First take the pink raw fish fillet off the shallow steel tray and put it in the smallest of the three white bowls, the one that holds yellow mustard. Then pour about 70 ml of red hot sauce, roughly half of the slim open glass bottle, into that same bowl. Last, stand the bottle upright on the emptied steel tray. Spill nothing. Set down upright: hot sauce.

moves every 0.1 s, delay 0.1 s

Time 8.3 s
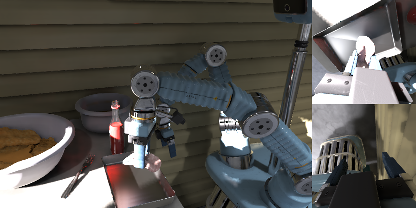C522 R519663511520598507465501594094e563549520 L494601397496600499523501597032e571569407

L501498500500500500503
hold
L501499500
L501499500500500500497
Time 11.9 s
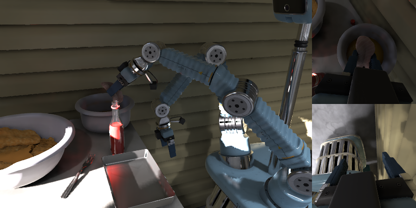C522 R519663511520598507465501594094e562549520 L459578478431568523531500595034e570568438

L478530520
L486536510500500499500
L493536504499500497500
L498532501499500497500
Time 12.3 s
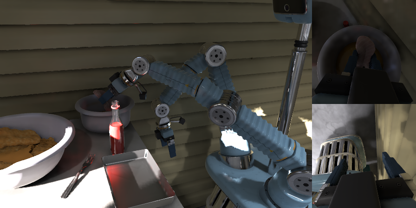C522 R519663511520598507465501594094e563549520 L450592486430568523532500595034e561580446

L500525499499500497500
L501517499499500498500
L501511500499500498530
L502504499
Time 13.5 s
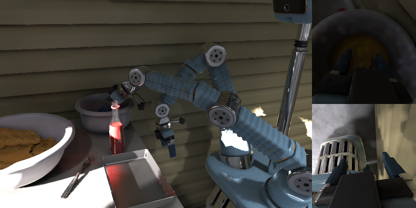C522 R519663511520598507465501594094e562549520 L449603486434571522532500595064e561581445

L502499499
hold
hold
L501498499
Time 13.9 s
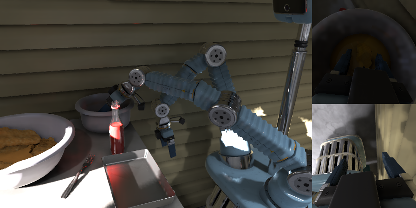C522 R519663511520598507465501594094e562549520 L449603486434571522532500595064e561580444

hold
hold
L502492499500500501500
L503483499501500503500
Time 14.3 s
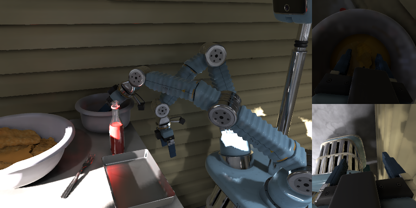C522 R519663511520598507465501594094e562549520 L449603486434571522532500595064e561580444

L505473498502500505500
L507465496502500507503
L514463491502499507500
L523464483503497508503
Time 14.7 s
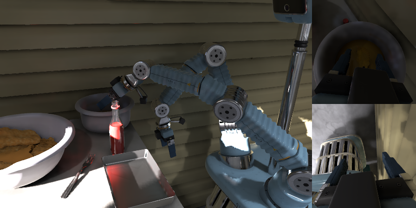C522 R519663511520598507465501594094e562549520 L451592485428565523531500595067e564575442

L531473475502495507500
L537486468501494505505
L538496464501494503500
L538499462501494502504
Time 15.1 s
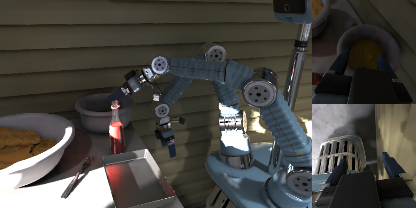C522 R519663511520598507465501594094e562549520 L465583474420557520524501597075e582557432

L534501460501494502500
L529502457500493502504
L524504453500493502500
L519506452500494502504
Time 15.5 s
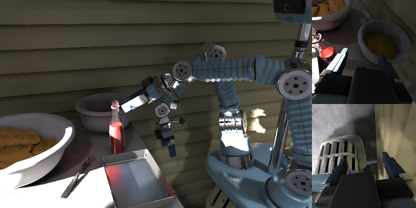C522 R519663511520598507465501594094e562549520 L478584457416554513515500599083e601547423

L515508452500494502500
L513510454500494502500
L508512464500495501500
L503515474500496501500
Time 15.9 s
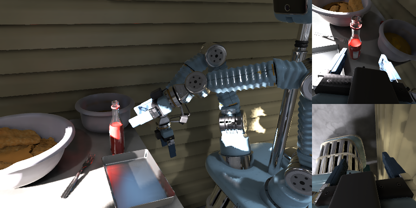C522 R519663511520598507465501594094e562549520 L485588437414551506507500600087e612545415

L500515485
L498514494
L498509499
hold
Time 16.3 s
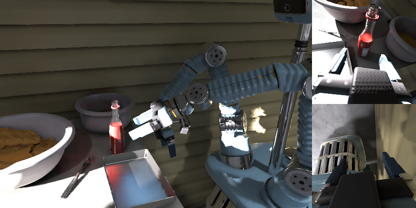C522 R519663511520598507465501594094e562549520 L484595431414550504504500600087e612545415

hold
hold
hold
hold
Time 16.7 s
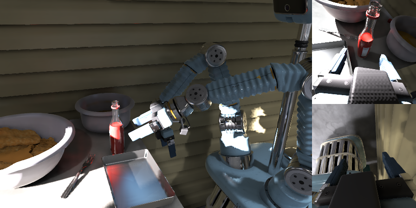C522 R519663511520598507465501594094e562549520 L484595432414550504504500600087e611545416

L500499501
L499499501
hold
hold
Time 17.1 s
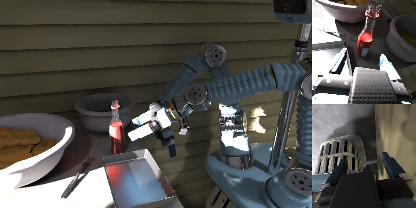C522 R519663511520598507465501594094e562549520 L484595432414550504504500600087e611545416

L492502500
L481506500
L473510500
L470510501500500501496
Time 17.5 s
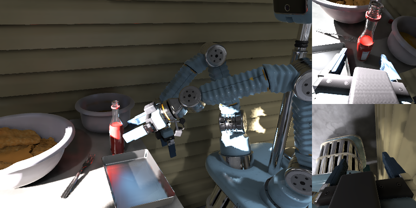C522 R519663511520598507465501594094e562549520 L478597432414550504504500600087e607546417

L472507501
L476503501500500500497
L482500501
L488499500
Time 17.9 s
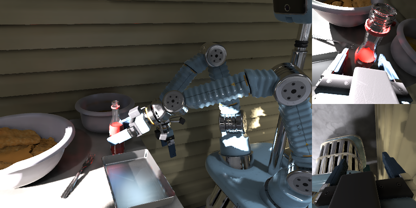C522 R519663511520598507465501594094e562549520 L466600432414550503504500600080e595550419

L495498500
L499498500
hold
L501498500500500501460
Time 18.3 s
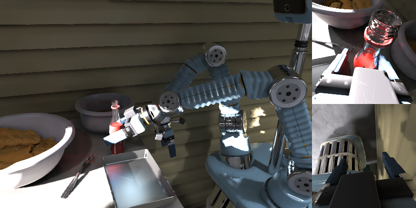C522 R519663511520598507465501594094e562549520 L464601432414550503504500600080e592552419

L501498500500500501460
L501498500500500500460
L501499499500500500460
L501499499500500500490
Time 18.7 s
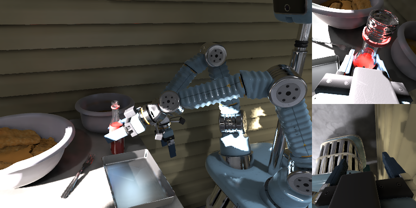C522 R519663511520598507465501594094e562549520 L464600432413550503504500600049e592552419

L501499499500500500490
L501496500500500500490
L501491500
L501483500
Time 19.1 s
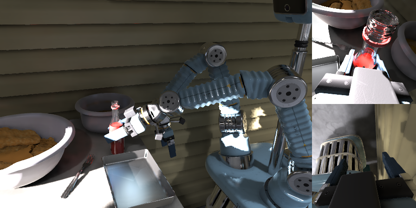C522 R519663511520598507465501594094e562549520 L464600432413550503504500600049e592552418

L501477500
L501473500
L502473500
L502478500
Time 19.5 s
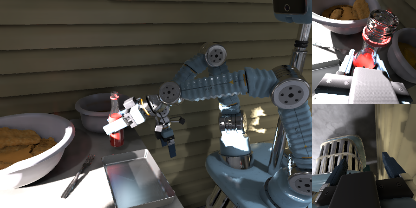C522 R519663511520598507465501594094e562549520 L464590432414550504504500600049e593551416

hold
hold
hold
L500492502497500499500
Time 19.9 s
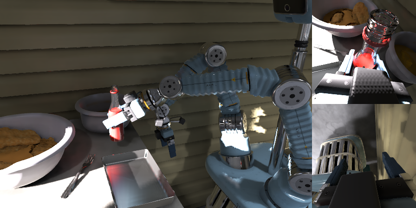C522 R519663511520598507465501594094e562549520 L464588432413550503504500600049e593551415

L499487504493499498500
L499482506489499498500
L498480507487500497500
L497477508484500497500
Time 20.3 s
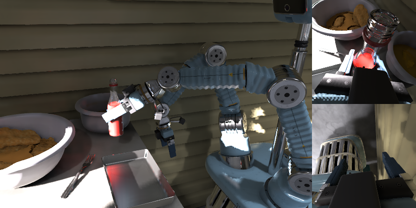C522 R519663511520598507465501594094e562549520 L463583434415553497504512599049e592552418

L497478509482499496500
L497483510481499496500
L496490510482499496500
L496496510482499496500
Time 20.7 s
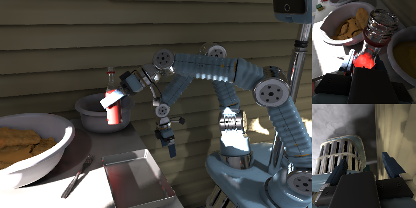C522 R519663511520598507465501594094e562549520 L461575438420556480505539592049e584555428

L496498510481500496500
L496499510481500496500
L497500510482499496500
L497500510482499496500
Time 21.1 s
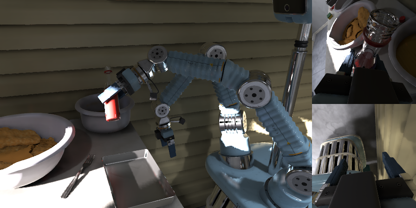C522 R519663511520598507465501594094e562549520 L459576443424554465508562578049e578561438

L497499510481500496500
L497499509481500496500
L497499508482500497500
L497499508482499497500
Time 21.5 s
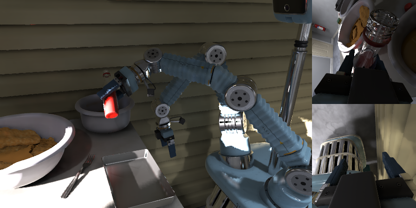C522 R519663511520598507465501594094e562549520 L457576447427548451513580558049e572569448

L497499508482499496500
L497499508482499496500
L498499506482500496500
L500501502483500496500
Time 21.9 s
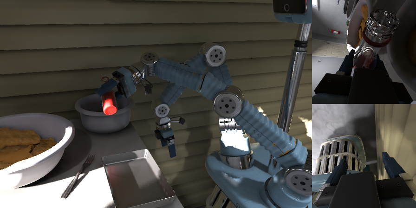C522 R519663511520598507465501594094e563549520 L455577450431538439519592535049e565580456

L502502497483500496500
L502500496483500496500
L503498497484500496500
L502498498487500497500
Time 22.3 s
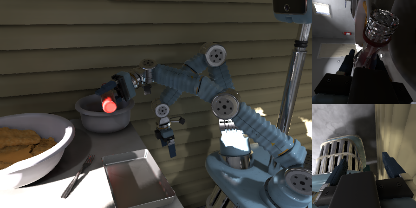C522 R519663511520598507465501594094e563549520 L455577450433528431525596515049e566581458

L502497498491500498500
hold
hold
L502498499500500500500
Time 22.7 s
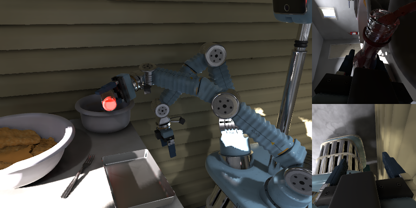C522 R519663511520598507465501594094e562549520 L455577449434522429528596504049e566581459

hold
hold
hold
hold
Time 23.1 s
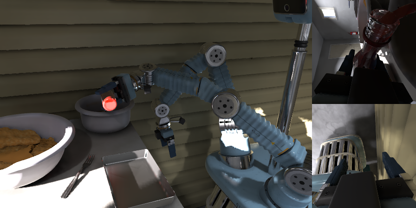C522 R519663511520598507465501594094e562549520 L455577449434522429528596504049e566581459

hold
hold
hold
hold
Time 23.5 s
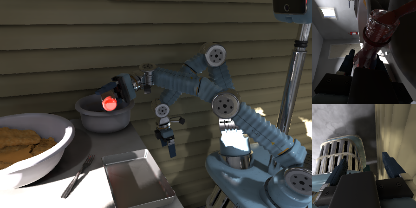C522 R519663511520598507465501594094e562549520 L455577449434522429528596504049e566581459

hold
hold
hold
hold
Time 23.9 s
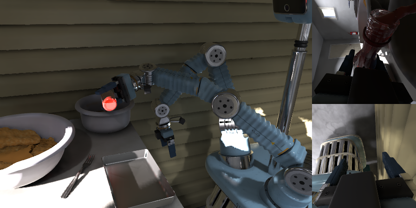C522 R519663511520598507465501594094e562549520 L455577449434522429528596504049e566581459

hold
hold
hold
hold
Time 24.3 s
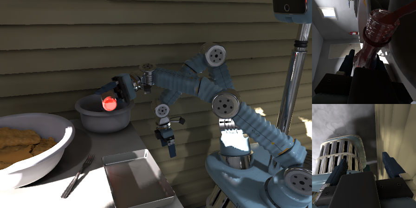C522 R519663511520598507465501594094e562549520 L455577449434522429528596504049e566581459

hold
hold
hold
hold
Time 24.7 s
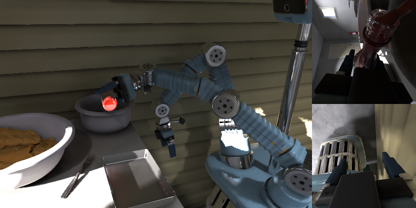C522 R519663511520598507465501594094e562549520 L455577449434522429528596504049e566581459

L501498500501500501500
L501498500507500502500
L501499501513500503500
L501498501515500504500
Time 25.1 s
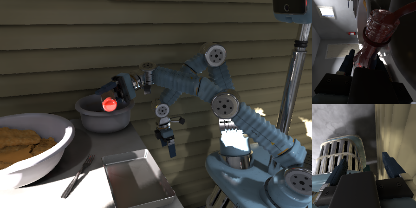C522 R519663511520598507465501594094e562549520 L455577449433526430526596511049e566581459

L501497502514500504500
L501497501509500502500
hold
hold
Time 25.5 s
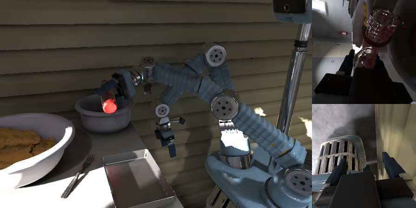C522 R519663511520598507465501594094e562549520 L455577450432534435522594527049e565581457

L502498499500500501500
hold
hold
hold
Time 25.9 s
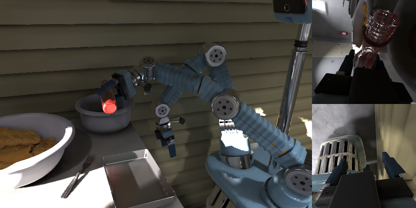C522 R519663511520598507465501594094e562549520 L455577450432534435521594527049e565580457

hold
hold
hold
hold
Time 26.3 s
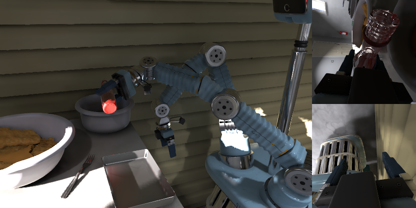C522 R519663511520598507465501594094e562549520 L455577450432534435521594527049e565581457

hold
hold
hold
hold
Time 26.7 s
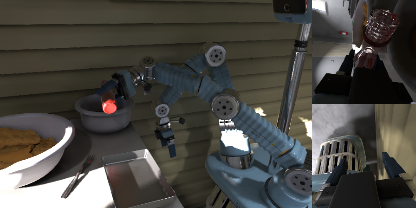C522 R519663511520598507465501594094e562549520 L455577450432534435521594527049e565581457

L503497498504500501500
L504496495508499503500
L505495493511498504500
L505495492513498505500
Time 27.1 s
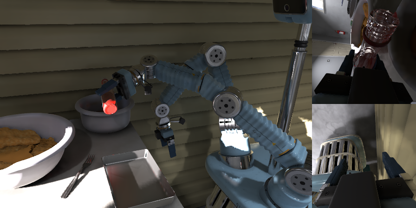C522 R519663511520598507465501594094e562549520 L456577449431536437518592534049e566578456

L506494490516498506500
L507495489517497506500
L508495487517497506500
L508496486517497507500
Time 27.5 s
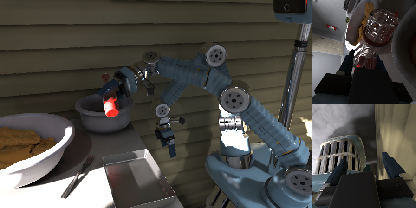C522 R519663511520598507465501594094e562549520 L458576445430544444508583555049e570571451

L509496485517498507500
L509497485517498506500
L509497484518497506500
L508498483518497507500
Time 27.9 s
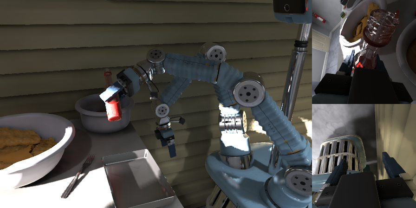C522 R519663511520598507465501594094e562549520 L461575439427549453498567574049e578562443

L510499480517498507500
L512501475516498506500e520484471
L516505469517497506500e523484467
L518509462517497506500
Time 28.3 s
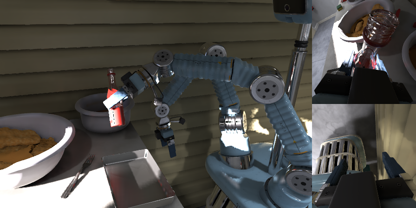C522 R519663511520598507465501594094e562549520 L465576430423552462488546588049e586555433

L520511458517498506500
L520512456517498506500
L521513456518497506500
L521515457517497506500
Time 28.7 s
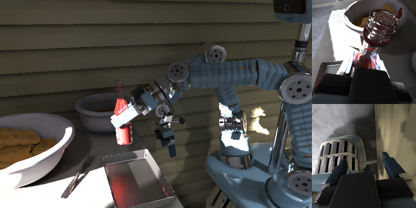C522 R519663511520598507465501594094e562549520 L473581412419552473481521596049e599549418

L518520462514498505500
L515526469510498504500
L510528481506499502500
L506526490
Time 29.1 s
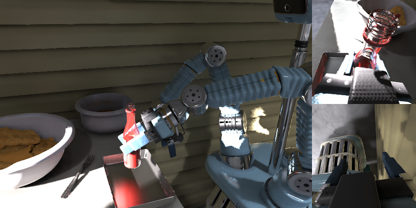C522 R519663511520598507465501594094e562549520 L480592397416550480477501597049e608547409

L503519495
L503513498500500500535
L502506499
hold
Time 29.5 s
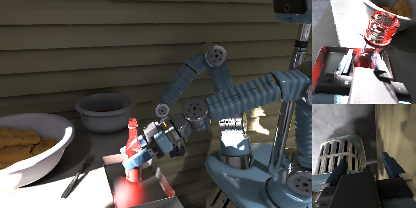C522 R519663510520598507465501594094e562549520 L481600395416550481477500597070e608547410

hold
hold
hold
hold
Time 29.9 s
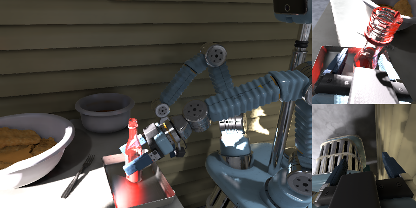C522 R519663511520598507465501594094e562549520 L481600395416550480477500597084e608547410

hold
L509497502500500500504
L519494504500500500510
L528488506
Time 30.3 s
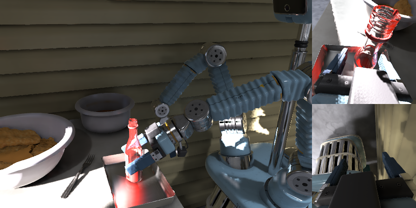C522 R519663511520598507465501594094e562549520 L484599396416550480477500597092e609547410

L532484507
L533481507
L531479506
L525480505
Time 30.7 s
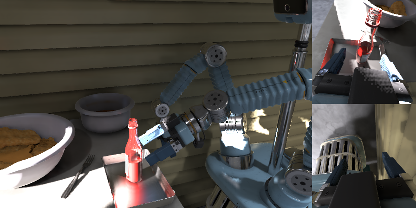C522 R519663511520598507465501594094e562549520 L498592399416550480477500597094e626546402

L518483505
L510490503
L504495501
hold
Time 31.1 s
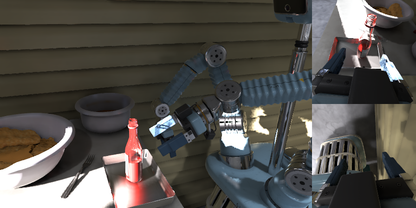C522 R519663510520598507465501594094e562549520 L503587400416550480477500597094e631547399

hold
L494505499
L486511497500500500495
L479517496
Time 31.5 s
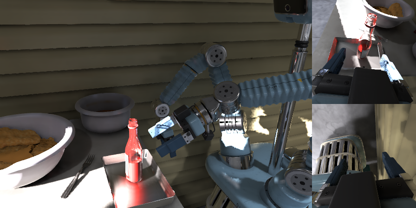C522 R519663510520598507465501594094e562549520 L501589400416550480477500597092e630547400

L476519495500500501496
L474518494
L473514494500500500497
L475509494
